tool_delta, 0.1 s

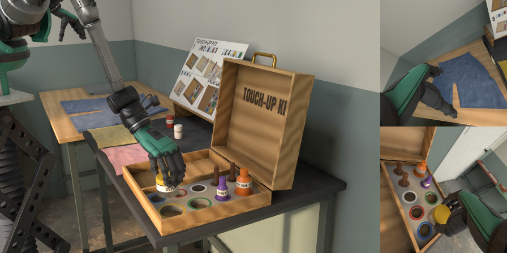R -73 412 849, 1 100 1, 85 -1 -53, 49, tips 16 16 125, 21 80 126, 4 80 125, -12 74 122, -28 76 109. L -538 126 1724, 0 100 0, -67 0 -74, 96, tips 15 12 123, 21 -106 124, 4 -106 125, -13 -107 122, -28 -104 102. Base. Camera 509, -1 31 95, 100 3 0

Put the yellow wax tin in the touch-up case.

R479528505500500504485t501518497i500489499m500493499r500501500l500500500 L500500500 B500500500
